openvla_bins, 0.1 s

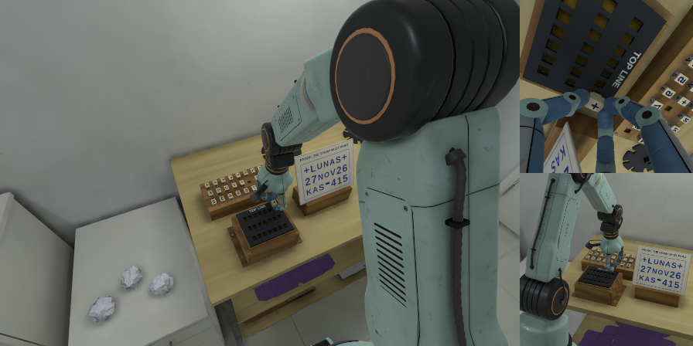R 36 77 737, -4 61 79, -42 -73 54, 12, tips 0 -30 146, 6 2 147, -6 2 147. Base. Camera 705, 0 -69 -73

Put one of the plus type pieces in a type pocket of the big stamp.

129 129 129 125 130 127 18 128 128 128 128 128 128 128 128 128 128 128 128
